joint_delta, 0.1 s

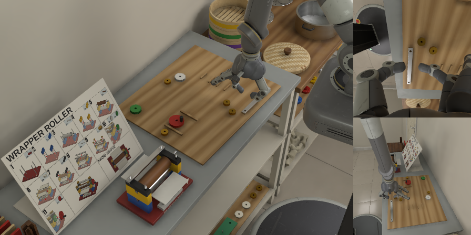R joints 8 37 -4 134 12 12 -19, 413 -74 86, -1 0 -100, 98 -17 -1, 30, tips 0 -28 158, 30 125 157, 0 25 160, -30 122 159. Torso joints 911. Base. Camera -48 1265 1397, 34 -61 -71, -88 -47 -2

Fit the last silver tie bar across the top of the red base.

R580517511498481479459499t500500500i500499501m500500499r500504497 B500500500
